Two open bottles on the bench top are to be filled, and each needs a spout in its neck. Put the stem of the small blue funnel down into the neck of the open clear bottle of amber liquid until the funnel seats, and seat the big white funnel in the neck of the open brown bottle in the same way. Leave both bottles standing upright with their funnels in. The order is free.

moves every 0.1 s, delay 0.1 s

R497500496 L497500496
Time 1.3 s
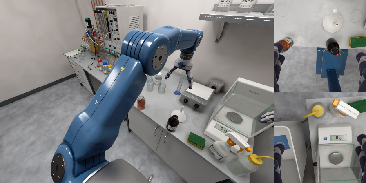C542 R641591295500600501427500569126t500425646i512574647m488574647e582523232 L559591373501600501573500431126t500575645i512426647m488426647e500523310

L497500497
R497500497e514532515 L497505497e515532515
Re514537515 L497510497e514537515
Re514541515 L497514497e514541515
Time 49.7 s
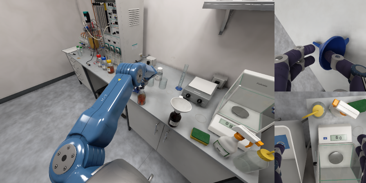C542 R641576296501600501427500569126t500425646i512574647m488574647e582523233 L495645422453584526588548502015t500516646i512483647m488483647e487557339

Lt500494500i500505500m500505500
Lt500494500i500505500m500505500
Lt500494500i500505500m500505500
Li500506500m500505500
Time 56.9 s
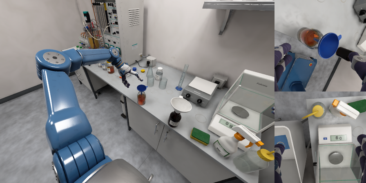C542 R641576296501600501427500569126t500425646i512574647m488574647e582523233 L491608398557581490579442479115t500566647i512434648m488434648e419544329

L495497532499494494500t500506499i500496499
L502504529500495494500
L502506523501496494500
L501504515501496495500
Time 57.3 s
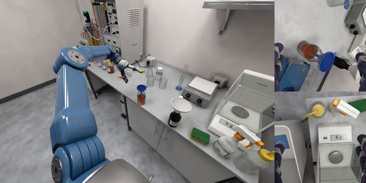C542 R641576296501600501427500569126t500425646i512574647m488574647e582523232 L490607413565576493574435485126t500575646i512427647m488426647e431544335

L498501505
hold
hold
hold
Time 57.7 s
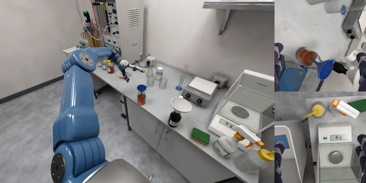C542 R641576296501600501427500569126t500425646i512574647m488574647e582523233 L492608417568573495572432486126t500576645i512426647m488426647e437547338

hold
hold
hold
hold
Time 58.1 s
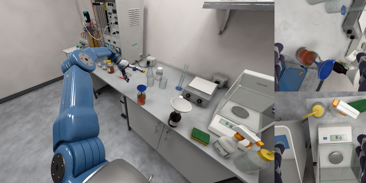C542 R641576295501600501427500569126t500425646i512574647m488574647e582523233 L491608416568573495572432486126t500576645i512426647m488426647e437547338

hold
hold
hold
hold
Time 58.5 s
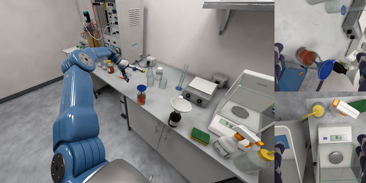C542 R641576295501600501427500569126t500425646i512574647m488574647e582523233 L491608416568573495572432486126t500576645i512426647m488426647e437547338

hold
hold
hold
hold
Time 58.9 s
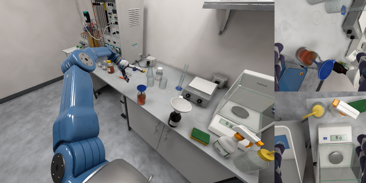C542 R641576295501600501427500569126t500425646i512574647m488574647e582523233 L491608417568573495572432486126t500576645i512426647m488426647e437547338

done
